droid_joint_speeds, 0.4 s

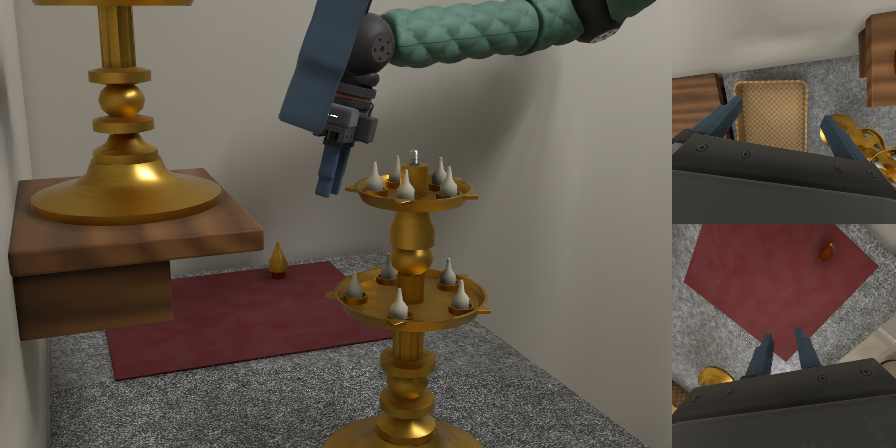R joints 8 62 -23 108 53 -75 59, 659 -521 951, 23 0 -97, -51 -85 -12, 31. L joints 51 33 -51 109 42 -102 40, 803 141 1155, 35 5 -93, -19 -97 -13, 110. Torso joints 915. Base. Camera 876 545 1205, -20 -94 -27, -98 21 0

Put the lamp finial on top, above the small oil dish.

[0.20, -0.18, -0.03, -0.63, 0.11, -0.15, 0.00, 0.73, 0.00, 0.00, 0.00, 0.00, 0.00, 0.00, 0.00, 0.00, 0.000, 0.000, 0.000, 0.000]
